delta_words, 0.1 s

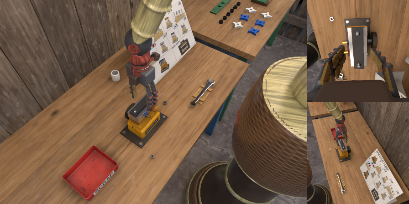R -45 703 547, 0 100 0, -80 1 60, 72. Camera 902, 0 80 60, 100 0 0

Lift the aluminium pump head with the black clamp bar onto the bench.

R left 1 down 17 near 1 tipaway 0
